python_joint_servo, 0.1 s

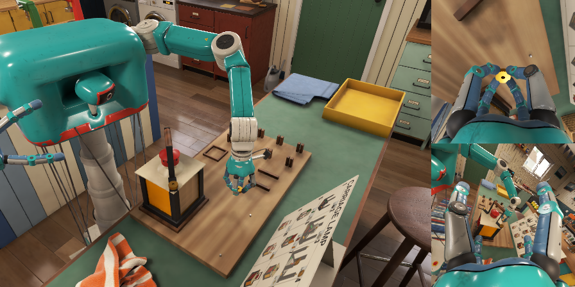R joints 35 45 5 103 128 -80 62, 416 -215 1273, -4 100 -7, 96 2 -26, 126, tips 0 -73 123, 72 0 123, 0 72 123, -72 0 123. L joints 88 40 -103 68 -73 61 66, 568 216 946, 4 -4 -100, 90 45 2, 18, tips 0 16 122, 16 0 123, 0 -16 123, -16 0 123. Torso joints 530. Camera 1014 -299 1628, -59 54 -60, 67 74 2
right.servo_j([0.612, 0.777, 0.087, 1.802, 2.238, -1.395, 1.088])
right.gripper.move(0.126)
right.move_thumb(0.000, -0.073, 0.123)
right.move_index(0.072, 0.000, 0.123)
right.move_middle(0.000, 0.072, 0.123)
right.move_ring(-0.072, 0.000, 0.123)
left.servo_j([1.528, 0.701, -1.799, 1.183, -1.276, 1.061, 1.160])
left.gripper.move(0.018)
left.move_thumb(0.000, 0.016, 0.122)
left.move_index(0.016, 0.000, 0.123)
left.move_middle(0.000, -0.016, 0.123)
left.move_ring(-0.016, 0.000, 0.123)
torso.move(0.530)

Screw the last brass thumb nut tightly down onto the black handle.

left.servo_j([1.621, 0.773, -1.783, 1.308, -1.258, 1.122, 1.222])
left.gripper.move(0.004)
left.move_thumb(0.000, 0.005, 0.116)
left.move_index(-0.003, 0.000, 0.112)
left.move_middle(0.000, 0.002, 0.113)
left.move_ring(0.003, 0.000, 0.113)
